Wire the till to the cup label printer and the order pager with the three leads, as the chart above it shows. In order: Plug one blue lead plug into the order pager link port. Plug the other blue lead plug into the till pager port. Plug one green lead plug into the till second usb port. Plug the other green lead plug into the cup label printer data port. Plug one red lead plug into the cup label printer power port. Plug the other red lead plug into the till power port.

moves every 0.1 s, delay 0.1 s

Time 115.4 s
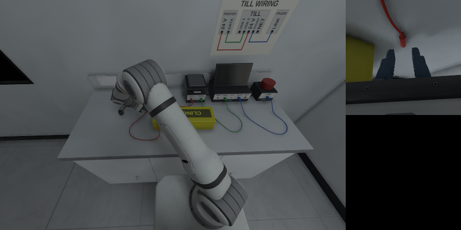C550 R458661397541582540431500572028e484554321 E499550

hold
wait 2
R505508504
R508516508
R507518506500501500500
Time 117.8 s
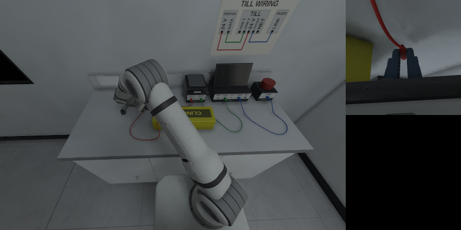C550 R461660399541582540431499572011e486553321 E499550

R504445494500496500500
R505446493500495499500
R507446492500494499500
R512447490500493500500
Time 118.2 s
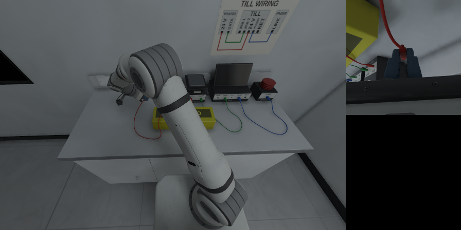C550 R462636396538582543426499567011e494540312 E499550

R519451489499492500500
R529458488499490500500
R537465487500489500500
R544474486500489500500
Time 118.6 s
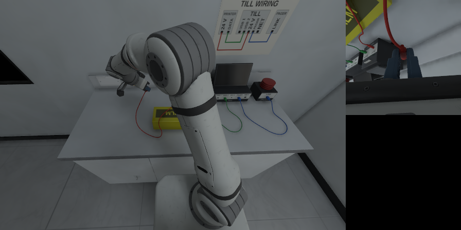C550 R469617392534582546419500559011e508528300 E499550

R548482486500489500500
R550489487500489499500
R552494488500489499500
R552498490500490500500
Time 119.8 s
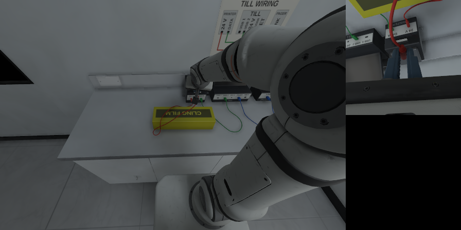C550 R537611381509582557401499517011e539516268 E499550

R546515504500495500500
R546516505500495499500
R546517506500495499500
R547519508500495499500
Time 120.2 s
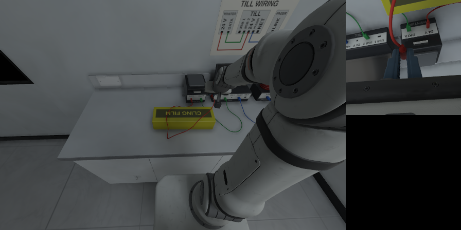C550 R555617382505582557401499510011e541516274 E499550

R548522511500496499500
R547524513499496499500
R545525516500496499500
R542527520500496500500
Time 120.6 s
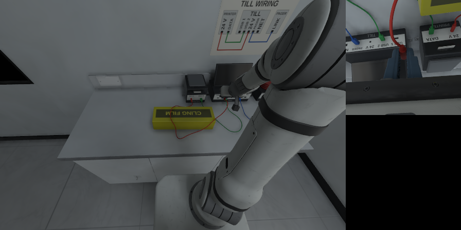C550 R578627387501582557400499503011e550519288 E499550

R540529524500497500500
R536531528
R532532529500499499500
R529534529500499499500
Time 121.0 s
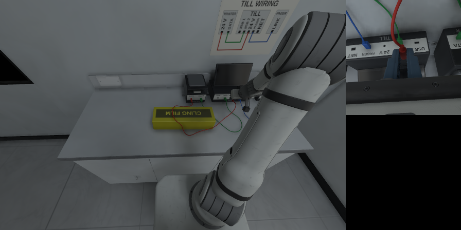C550 R594638395499582557400499499011e563527305 E499550

R528537528500499500500
R521535523
R512529514
R505518505500500499500
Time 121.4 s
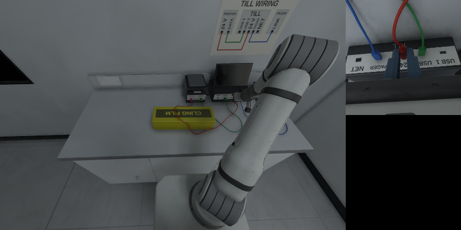C550 R608656408497583556400499497011e574540320 E499550

R501507501
hold
R499500500
hold
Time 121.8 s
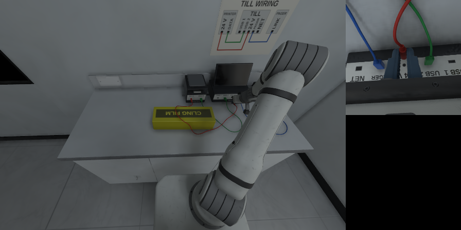C550 R609660410498583556400500497011e576543324 E499550

R500499501
R500498503
R501498505
R501499506501500500500
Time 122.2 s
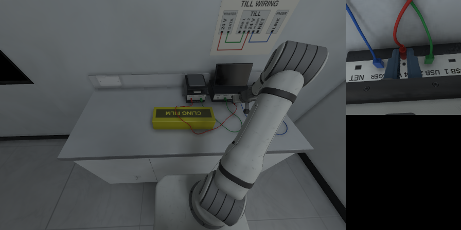C550 R609660411498583556400500497011e576543324 E499550

R501499506
R500499506
R500500506
R499500505
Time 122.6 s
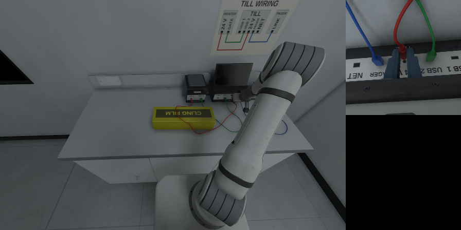C550 R609660414498582557400500497011e576544325 E499550

R499499505
R500499505
R500500506
R500500506
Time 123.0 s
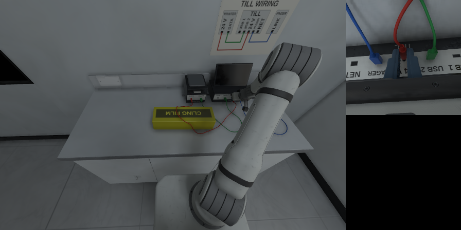C550 R609660416498582557400500497011e576545326 E499550

R500499505
R499500505
R499500507
R499500507
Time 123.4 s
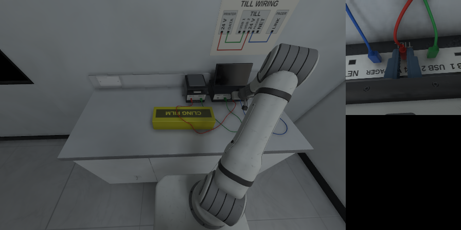C550 R609660418498582557400500497011e576546327 E499550

R499500508
R499500510
R499500512
R499500511
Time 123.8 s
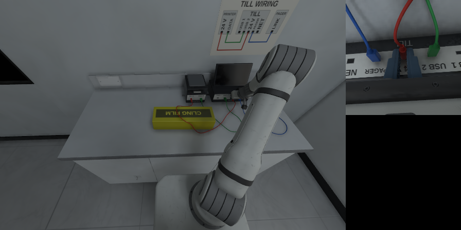C550 R609660420498583556400500497011e576547328 E499550

R500500501500500500500
R500500501501500500500
hold
hold
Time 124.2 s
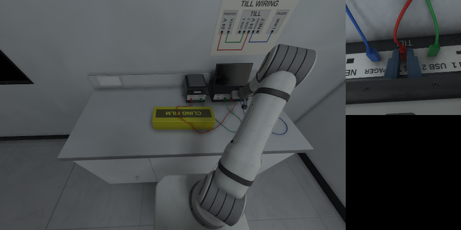C550 R609660419498583556400500497011e576547328 E499550

hold
hold
R500499499
R500499498
hold
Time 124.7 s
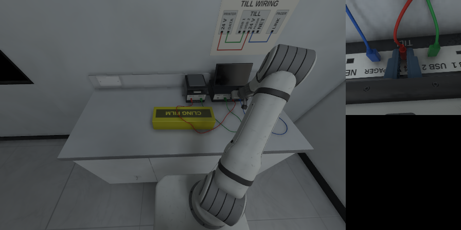C550 R609660419498583556400500497011e576547328 E499550

hold
R500499499
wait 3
R500499499500500500513
hold
hold
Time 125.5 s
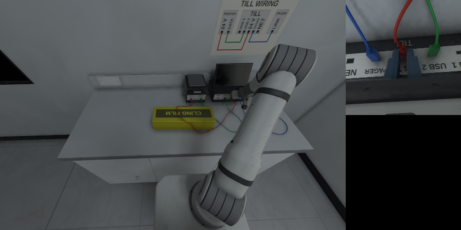C550 R609660419498582557400500497011e576547328 E499550

hold
R500500500
hold
R500497497
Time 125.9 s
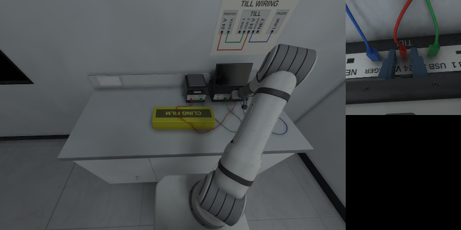C550 R609660419498582557400500497024e576547328 E499550

R500489491
R500480483
R501472475
R501468469500500500540
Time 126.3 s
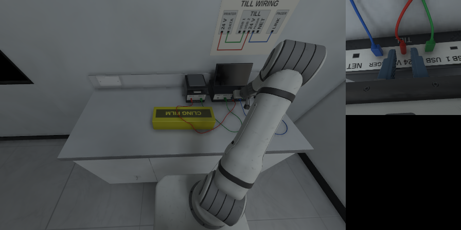C550 R609654414498582557400500497024e575543324 E499550

R501468466500500501540
R501470465500500501540
R501472465500499500540
R501473464
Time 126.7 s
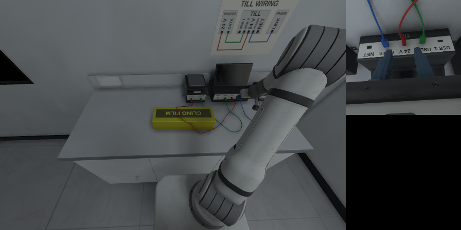C550 R610640399498582557400500497040e571532310 E499550

R501474462
R501477465
R501482474
R501489484
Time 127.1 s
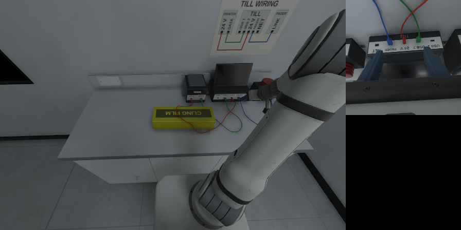C550 R610629384498582557400500496066e565524296 E499550

R500495493
hold
hold
hold
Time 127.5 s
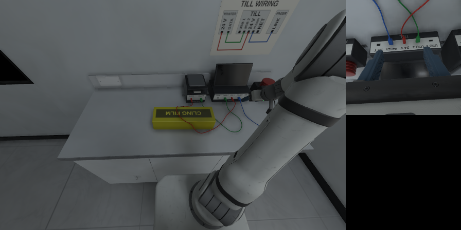C550 R611627381498582557400500496066e563522292 E499550

hold
hold
hold
hold
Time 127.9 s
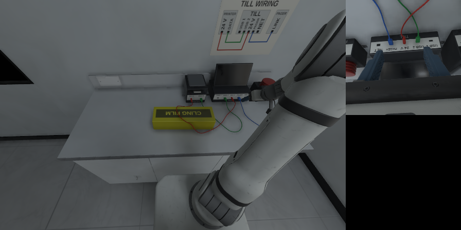C550 R611627381498582557400500496066e563522292 E499550

hold
hold
hold
hold
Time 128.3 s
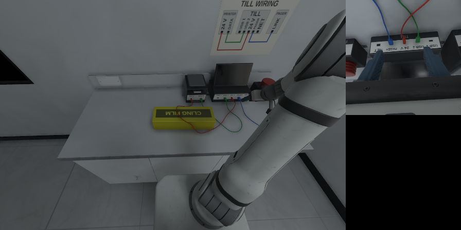C550 R611627381498582557400500496066e563522292 E499550

done
